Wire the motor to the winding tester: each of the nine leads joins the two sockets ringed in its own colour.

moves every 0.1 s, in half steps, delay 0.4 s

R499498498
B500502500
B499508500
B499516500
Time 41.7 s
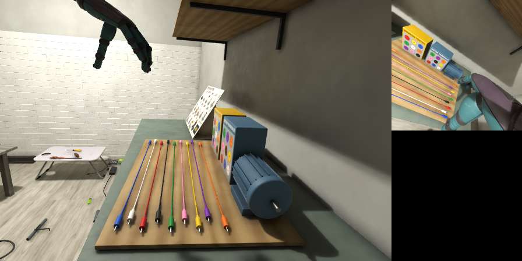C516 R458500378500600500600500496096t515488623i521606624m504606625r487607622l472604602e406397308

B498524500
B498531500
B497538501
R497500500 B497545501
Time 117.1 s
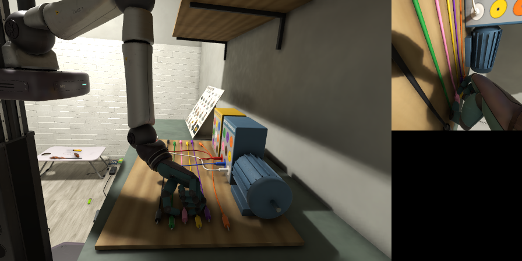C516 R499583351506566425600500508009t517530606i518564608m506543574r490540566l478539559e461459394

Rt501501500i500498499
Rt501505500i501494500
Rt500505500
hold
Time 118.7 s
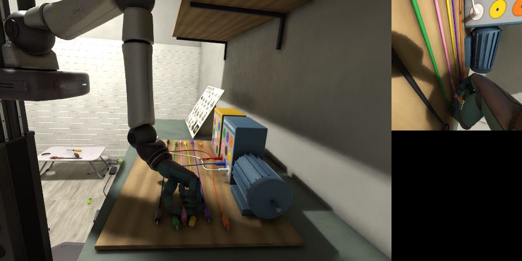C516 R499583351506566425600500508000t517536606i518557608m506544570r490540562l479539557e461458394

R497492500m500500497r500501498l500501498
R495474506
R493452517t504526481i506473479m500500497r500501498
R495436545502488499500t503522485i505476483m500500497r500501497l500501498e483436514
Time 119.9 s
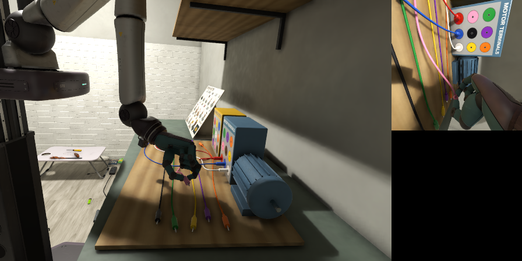C516 R501567373536567435589496546001t517535607i519557609m506545562r490543555l478542550e456443396

R511488575505434497500
R514490576508434497500
R517490576506432498500
R522492580506432498500
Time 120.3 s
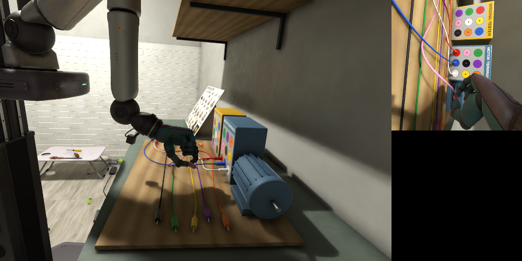C516 R503564387558567454567493574001t517536607i519557609m506546562r490544555l478542551e454441393

R527494584506434498500
R538498590507438500500
R555502596506442501500
R562504581503456500500
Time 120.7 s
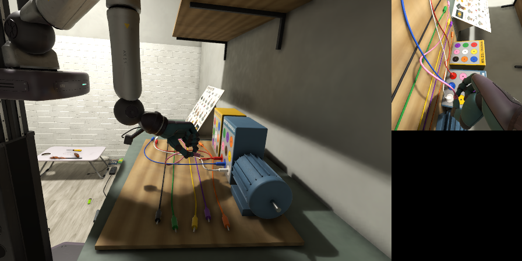C516 R507562402572567483532489594000t517536607i519557610m506546562r490544555l478542551e454441392

R558506555
R539504524502492499500t505527479i507472476
R519502506t504523483i506475481
R506500501t503520486i505478484m500500499r500501499l500501499
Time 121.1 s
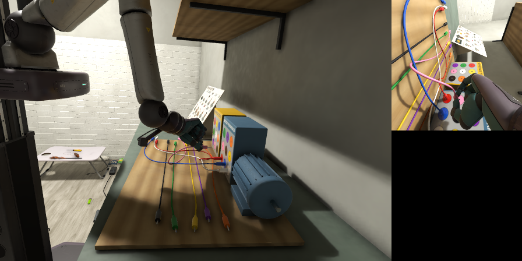C516 R517563420573567513495486599000t517536607i519557610m506546562r490544555l478542551e457445397

Rt502516490i504482488
Rt502515490i504483489r500500499
Rm500500501r500499500
hold
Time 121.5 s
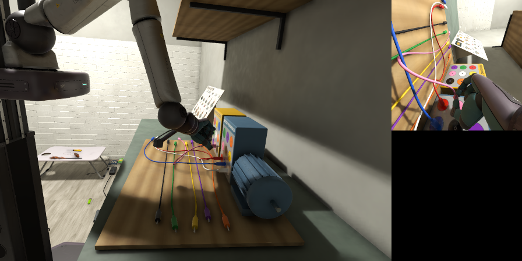C516 R521564422573567514494486599001t518536607i518557610m506546562r490544555l478542550e459448398

Rt502516490r500500501l501499501
hold
hold
R503496500498494501500
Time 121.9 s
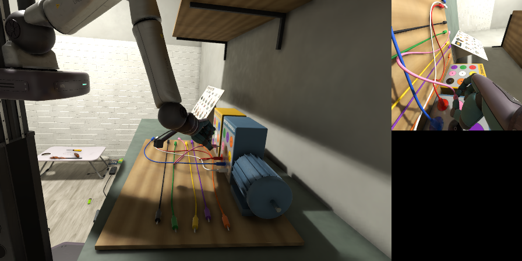C516 R521563422573567514494486599001t518535607i518556609m506546562r490543555l478543550e459448398

R506496501500488503500
R508496501
R508498501
R510498500500498500500
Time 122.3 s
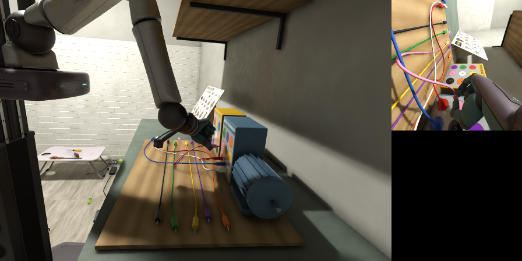C516 R521563422573567515492486599001t518535607i518556609m506546562r490544556l478542551e459448399

R509500499
R509500499
R510498500
hold
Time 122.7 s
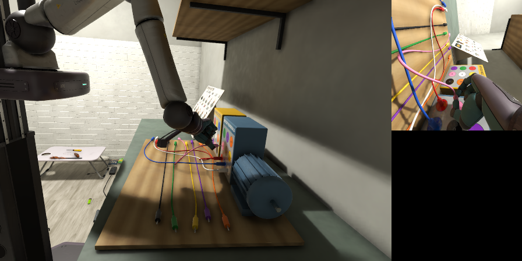C516 R523563423571568518489486598001t518535607i518556609m506546562r490544556l478542551e460449399

hold
Rt501518489i504482488
Rt501516490i504484489
hold
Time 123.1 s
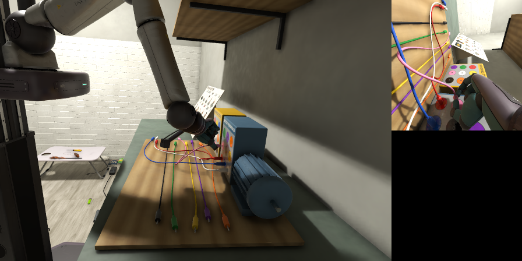C516 R525563423571568518488486598001t518535607i518556609m506546562r490544556l478542551e460450400

hold
hold
R504500499
R510500500
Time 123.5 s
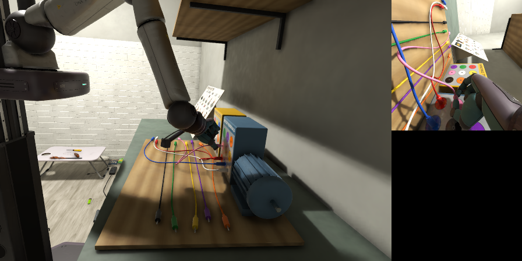C516 R525563423571568518488486598001t518535607i518557609m506546562r490544556l478542551e460450400

R516500501t501518490i504482488
R517498500t502520487i505480485
R520498501t502523484i505477482
R521498502t503526482i506475480
R516498501t503528479i507473476
Rt504530476i507471474
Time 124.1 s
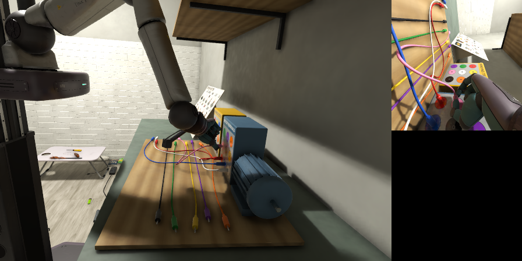C516 R526563423571568518488486598001t518535607i518557609m506546562r490544556l478542551e460451400

hold
hold
R503498500t501517490i503482489
R500498500500500500500t500499500i500499500
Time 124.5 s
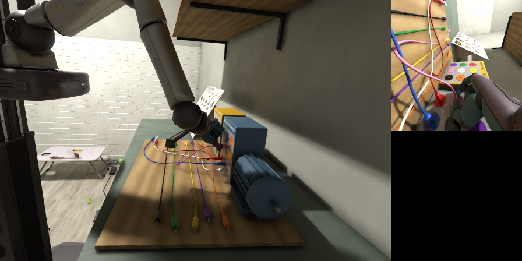C516 R528563423571568518488486598001t518536607i519557609m506546562r490544556l478542551e461451400

R497498500t500497500i500502500
R496496498t500495500i499504500
R493492497t500492501i499509499m500499503r500499502l500499501
R488486496t500495500i499507499m500498507r500496504l500498505
R472476488t499499500i499504499m500498507r500499504l500499504
R456468472500502500500i500500499m500499507r500499507l501498504
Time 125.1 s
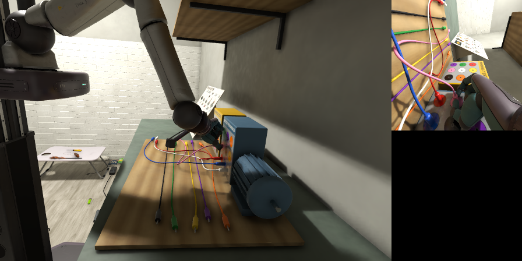C516 R528563423571568518488486598003t518534607i519558609m506546562r490544556l478542551e461451400

R438470446498516501500m500500505r500500505l501499504
R429480423497534500500i500499500m500500504r500499505l501499504
R429492413496548501500r500500502
R437500413494556499500r500500502
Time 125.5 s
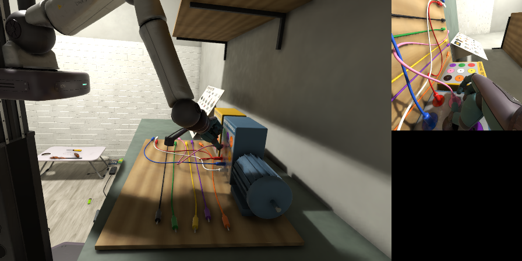C516 R526561422571568518488486598011t518529607i517565608m506543569r490541560l478540555e459447399

R447504420494560499500l500500501
R452508424493562500500
R456508430494562502500
R458510432494562502500
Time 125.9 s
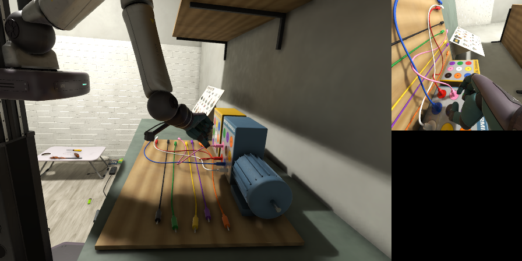C516 R514557408573568502509487599009t517530607i518564608m506543573r490541565l479539559e453439393

R460510433494562502500
R461512434494562502500
R463512433495562503500
R463514433495564503500
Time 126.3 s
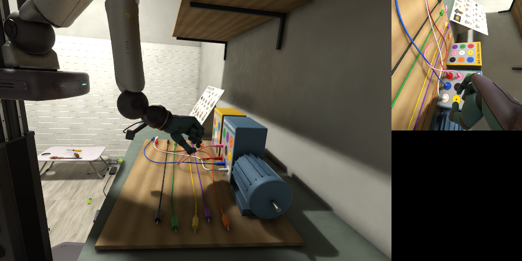C516 R506559394568568472545491589009t517530607i518564608m506543574r490541566l478539559e451437391

R461516430495564503500
R461520430495562503500
R459522424496562505500
R459526416496562505500
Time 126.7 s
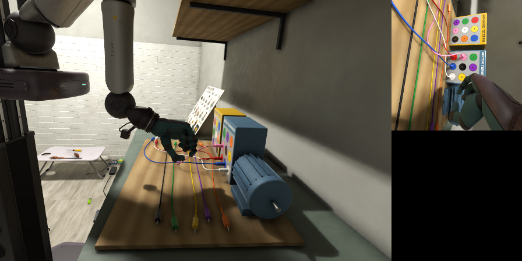C516 R498561379548568445578495562009t517530607i518564608m506543574r490541566l478539559e452437393

R456536406496556505500e514534485
R458546405498546504500
R469548424498530501500
R483542451
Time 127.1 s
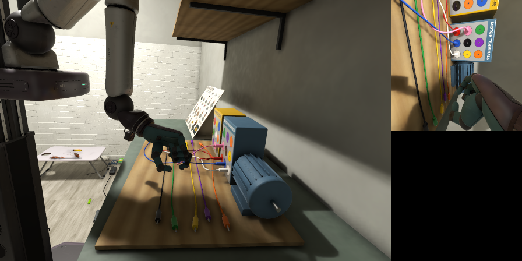C516 R489565365522568430596498528009t517530607i518564608m506543574r490541566l478539559e455441396

R495524479
hold
R499500498500500500500
hold
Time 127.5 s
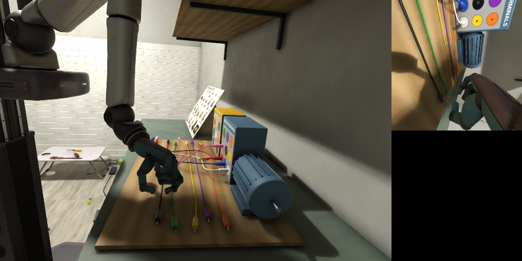C516 R483573352506567426600500508009t517530607i518564608m506543574r490541566l478539559e457449390

hold
hold
hold
R503520500
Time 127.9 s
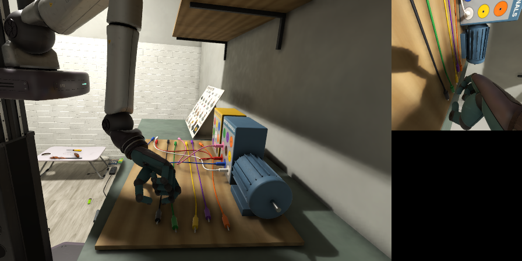C516 R483575350505567426600500507009t517530607i518564608m506543574r490541566l478539559e457450390

R506540501500498500500
R506546501
R503534500
R498520501
R497510500
R497506500
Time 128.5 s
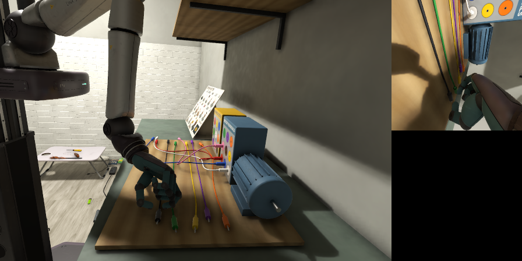C516 R484580350505567426600500508009t517530607i518564608m506543574r490541566l478539559e459455389

hold
Rt501500500
Ri500499500
hold
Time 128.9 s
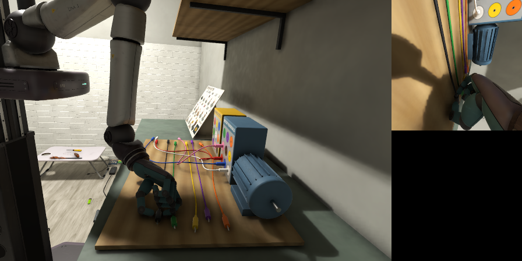C516 R484583350506567426600500508009t517530606i518564608m506543574r490541566l478539559e460458389

hold
hold
hold
hold
hold
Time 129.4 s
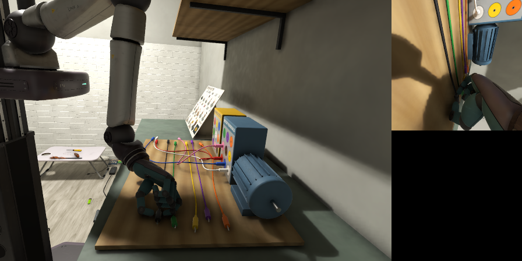C516 R484583350506567426600500508009t517530606i518564608m506543574r490541566l478539559e460458389

Rt502501500
Rt501505500i501495500
hold
Ri501495500
Ri500494500
Ri501494500
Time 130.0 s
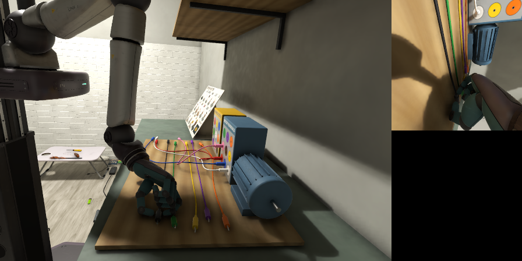C516 R484583350506567426600500508009t517530606i518564608m506543574r490541566l478539559e460458389

Rt500502500
Rt500497500i501494499
Rt500499500i500498499
Rt502512493i503486492m500500499r500500498l501500499
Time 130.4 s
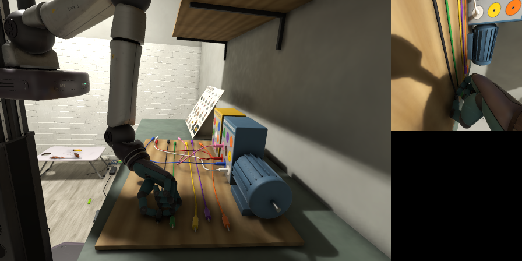C516 R485583350506567426600500508003t517534606i518560608m506543574r490541566l478539559e460458389

Rt503524485i505478483m500500497r500500497l501500497
Rt504529479i507474478
Ri507473478m500500497r500500497l501500497
Rm500500497r500500497l501501497
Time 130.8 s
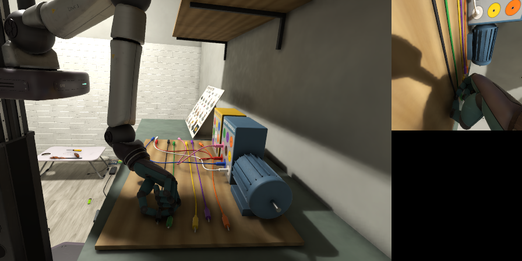C516 R485583350506567426600500508003t518533606i518558608m506543574r490541566l478539559e460458389

Ri507472477m500500497
R497502500t504528478m500500497r500500497l500500498
R497496500i507471476m500500497l500500498
R497486502m500500497r500501497l500500498
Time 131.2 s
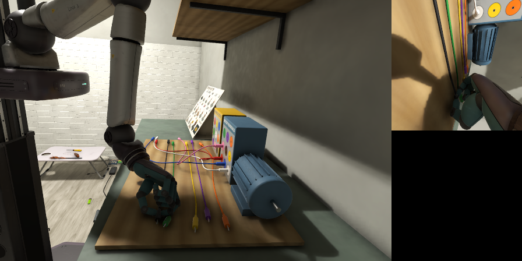C516 R484583350506567426600500508000t518536606i518558608m506543570r490541562l479539556e460458389

R497462509t504529477m500500497l500501498
R501440526500494500500t504525481i506473480m500500497r500501497
R511430554500476497500t503522484i505476483m500500497l500501498e480434516
R519436577501456494500t502518488i504479487r499501497
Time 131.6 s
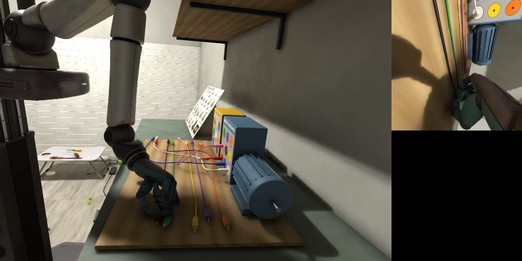C516 R484582350506567426600500508000t518536606i518558609m507543566r490540559l479539553e460457389

R526450587501442492500t501514491i503483490m500501498l500501499
R528462583503438491500t502518488i504480487m500502499r499501499
R529474577506436491500t503521485i505478484m500502500r500501500l500501500
R528480571507434493500t503524483i505476482
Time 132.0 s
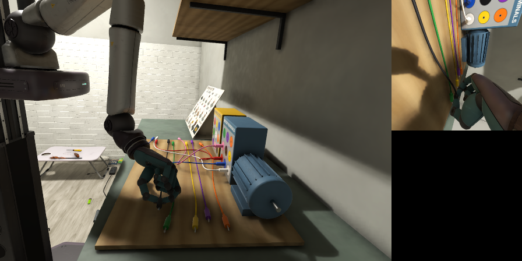C516 R486571358515567427598499520000t518536607i519558609m507543562r490542556l479541551e457447392

R528484568507434493500t504526480i506474479m500500501
R529486565507434493500t504529477i507472476
R530490564508434494500t504530475i507471474
R532490563508434494500
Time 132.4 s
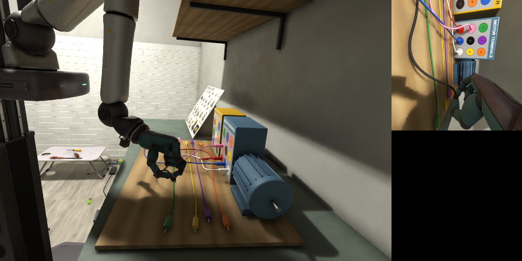C516 R493566373545567441583493555001t518536607i518557609m507545562r490543555l478542550e455443392

R533492565509434496500
R536494565509434496500
R541494566509434499500
R549496571509436499500
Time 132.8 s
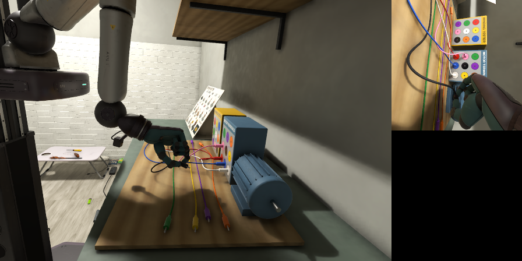C516 R498564384564567463559489580000t518536607i518558609m507545562r490543555l478542550e454443390

R567500575507440500500
R577504573507448500500
R572506555504466499500t505527478i507472476
R553506531t504524482i506474480
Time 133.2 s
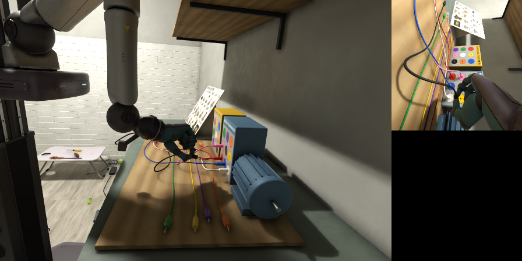C516 R506563397574567495522483596000t518537607i518558610m507545562r490543555l478542550e456446391

R528502512t503520486i505478484
Rt502516489i504481488m500500499r500501499
Rt501515490i503483489r500501500
Rm500501500
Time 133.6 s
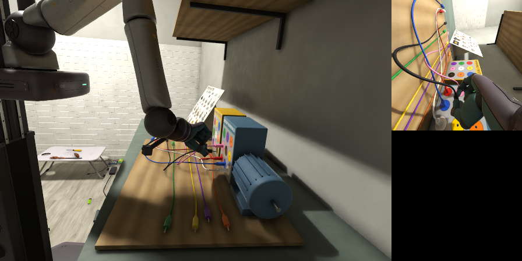C516 R520564410572566519494479598000t518536607i518558609m507545562r490543555l478542550e460452395

Ri503484489m500500501
hold
hold
hold
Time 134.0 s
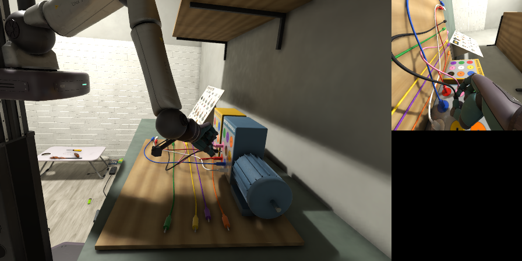C516 R521564411573566519494479598000t518536607i520557609m507545561r490544555l478542550e460453396

hold
hold
hold
hold
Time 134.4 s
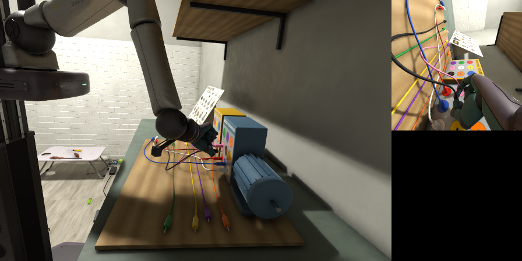C516 R521564411573566519494479598000t517536607i519557609m507545562r490544555l478542550e460453395

R506498501500498497500
R513496501500496497500
R516496501
R513496501500498497500
R508498501
R507498500
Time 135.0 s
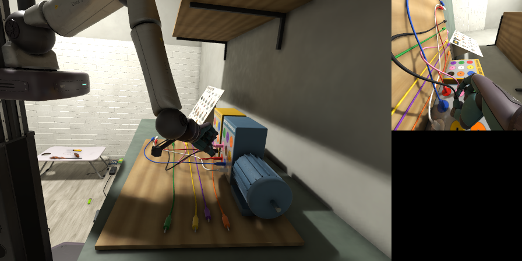C516 R522564411573566519493479598000t517536607i519557609m507545562r490544555l478542550e460453395

R509498499
R510498500t503517490i503482488
Rt504520487i504480485
Rt504523485i505477483
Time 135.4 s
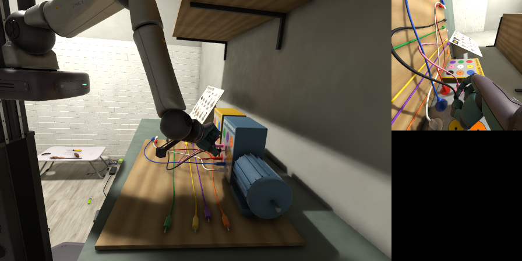C516 R525563411574565520492479597000t517536607i519557609m507545562r490544555l478542550e460454395

R503500500t504525482i506475480
R502500499t504528479i507473477
Rt504530476i507472475
hold
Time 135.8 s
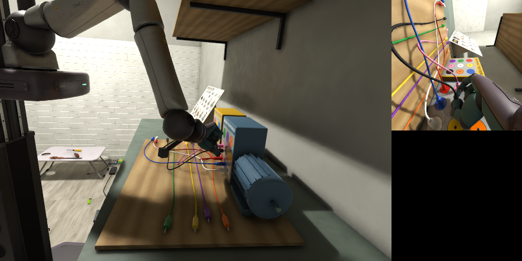C516 R526563411574565520492479597001t518536607i518557609m507545562r490544555l478542550e461455396

Ri508471474
hold
R504498499t503526479i507473477
R512498499t502524482i506474480
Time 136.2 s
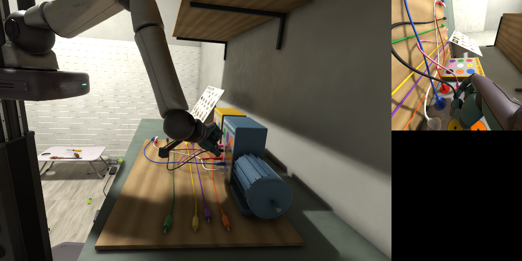C516 R526563411574565520492479597000t519536607i518558609m507545562r490544555l478542550e461455396

R517500500t502523483i506476481
R520500501t501522484i505477483
R522500500
R526500499t501521485i505478484
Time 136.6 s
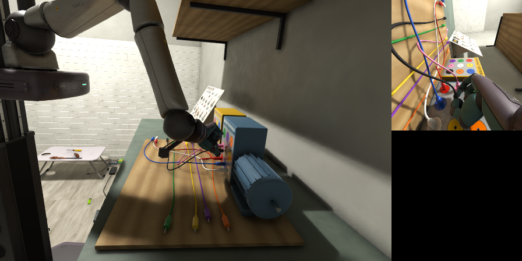C516 R526563411574565520492479597000t520536607i518558609m507545562r490544555l478542550e461455396

R524500500t500521486i504479485
hold
Rt500520487
hold
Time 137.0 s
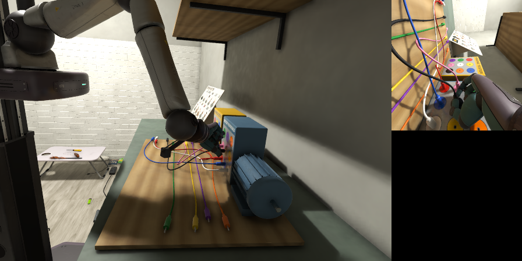C516 R528563411573565520492479597000t520536607i519557609m507545562r490544555l478542550e461456396

hold
R503498500500500500500t500514492i503485491
R500500500t500503498i501496498
R499500498t500499500i500501500
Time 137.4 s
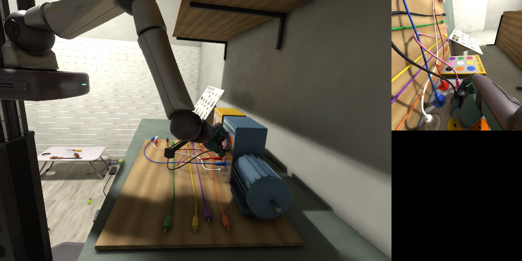C516 R530564411573565520492479597000t520536606i519557609m507545562r490544555l478542550e461457396

R496500498t500496500i500504500
R484500499t500495500i500507500m500500501r500499501l500500501
R470500499t498494500i499506499m500499505r500498504l501497503
R463500499t498498500i499503499m500498507l501498505
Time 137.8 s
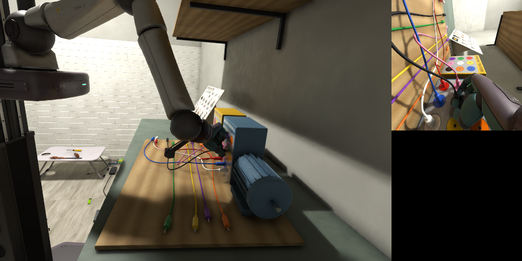C516 R530564411573565521491479597001t520535606i519557608m507545562r490544555l478542550e461457396

R466500500t498500500m500498508r500498506l501497505
R478500500i500499500m500500506r500499504l500499505
Rt499501500m500500504
Rm500501503r500500502l500501503
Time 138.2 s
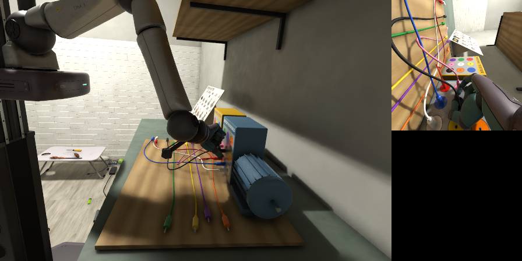C516 R526564411573565520492479597009t518530606i518564608m507543568r490542559l479540554e461455396

R497500500r500500502l501500502
hold
Rr500500502l500500501
hold
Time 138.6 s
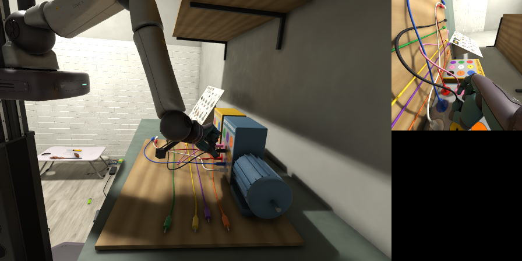C516 R524564411573565520492479597008t517531606i518563608m507544574r490541564l479539559e461455396

hold
Rt500505500i500495500
hold
Ri500495500
Ri501495500
Ri501495500
Rt500496500i501495500
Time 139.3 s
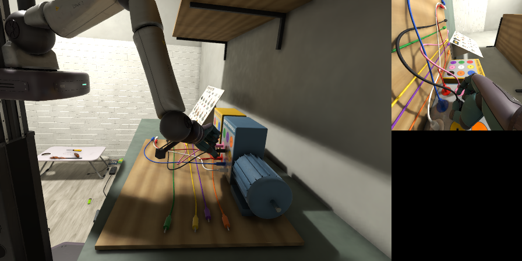C516 R524564411573565520492479597002t517535606i518559608m507544574r490541566l478539560e461455395

Rt500497500
Rt500502499i500497498m500500499l501500499
Rt501506497i501496496m500500497r500500497l501500497
Rt501509496i501493495
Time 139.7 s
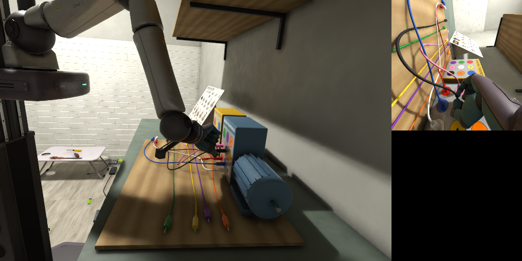C516 R524564411573565520492479597000t517534606i519554608m507544574r490541566l478539560e461455395

Rt501507497i501495497m500500497
Rm500500497r500500497l501500497
R500496500t501503499i501497499m500500497
R507496500t500502499m500500497r500500497
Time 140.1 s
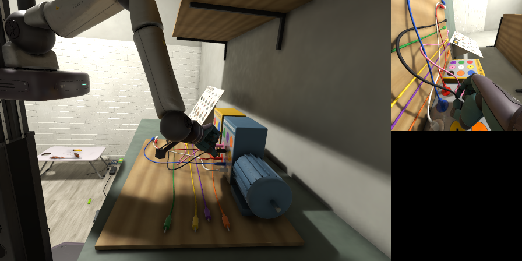C516 R524564411573565520492479597000t518537605i519552607m507544571r490541563l479539557e461455396

R514494502i500497499m500500497r500500497l500501498
R518492502t500503499m500500497r499501498
R518492502t500504499i500496498m500500497r499501498
R516494501t500505499i501495498m500500497l500501498
Rm500501498r500501498
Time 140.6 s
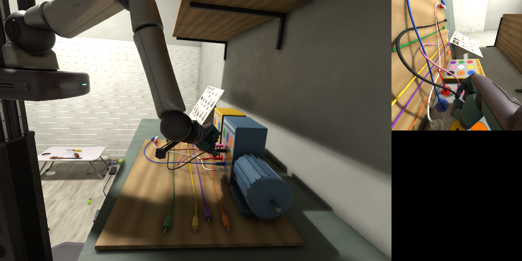C516 R524564411573565520492479597000t518536605i520553607m507544568r491540560l480539555e461455396

Rt500506498i501494497m500501498
Rt500507498i501493497l500501499
Rr500501499
R510494500t500506498i501495497m500500501r500501500
